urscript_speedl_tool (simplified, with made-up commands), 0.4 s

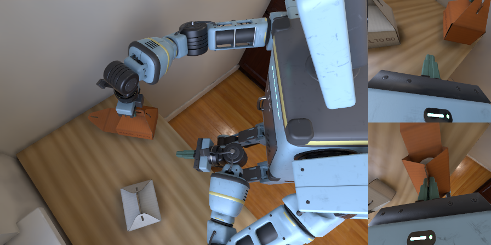R -112 673 342, 4 100 1, 13 -1 99, 3. L 66 746 211, -84 52 14, 17 0 99, 0. Base. Camera 819, 10 90 42, 99 -11 0

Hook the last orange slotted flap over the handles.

right: speedl(in_tool([-0.001, -0.008, -0.008, -0.09, 0.03, -1.92]), a=5)
right: rq_move(255)
left: speedl(in_tool([-0.105, -0.028, 0.043, 0.09, -0.02, -0.07]), a=5)
left: rq_move(255)
set_base([0.000, 0.000, 0.000])
